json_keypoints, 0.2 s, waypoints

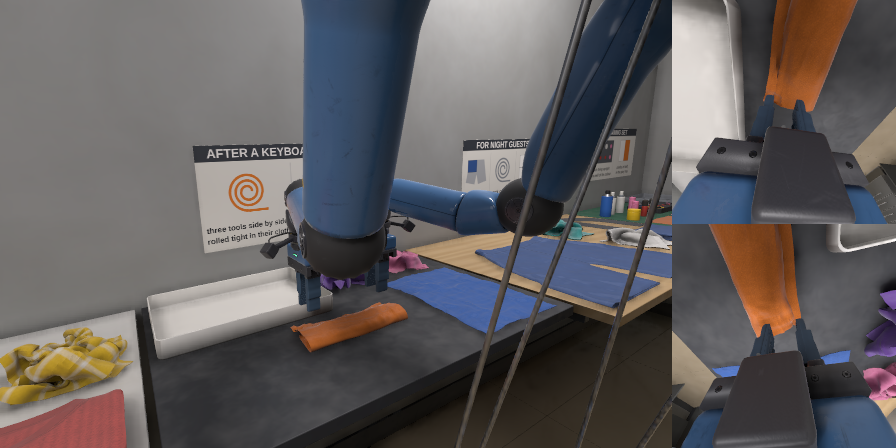R 518 -103 79, 1 0 -100, 100 -1 1, 33. L 518 75 79, 0 0 -100, -100 0 0, 29. Base. Camera -127 381 388, 84 -50 -20, -51 -86 -4
{"right": {"points": [517.4, -103.0, 199.5, 491.4, -102.9, 79.3, 544.8, -103.3, 79.6]}, "left": {"points": [517.3, 75.0, 199.2, 493.4, 74.8, 79.1, 542.4, 74.6, 79.3]}, "base": [0.0, 0.0, 0.000]}

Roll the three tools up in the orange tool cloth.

{"right": {"points": [498.2, -94.3, 198.1, 455.1, -94.2, 77.9, 542.2, -94.6, 78.3]}, "left": {"points": [498.3, 67.4, 197.9, 456.2, 67.2, 77.8, 541.1, 66.9, 78.0]}}
